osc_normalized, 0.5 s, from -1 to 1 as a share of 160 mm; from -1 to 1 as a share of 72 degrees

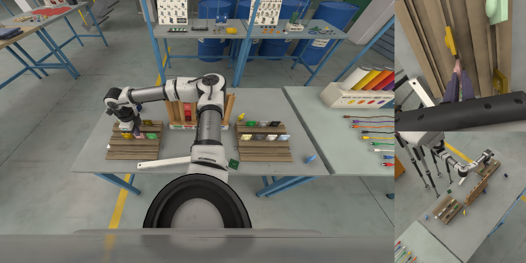R 633 308 87, 0 0 -100, 100 -1 0, 7. Base. Head 0 54. Camera 243 0 644, 58 0 -81, 0 -100 0

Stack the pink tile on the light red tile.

[0.078, -0.167, 0.533, 0.000, 0.000, 0.000, 1.00, 0.000, 0.000, 0.000, 0.000, 0.000]
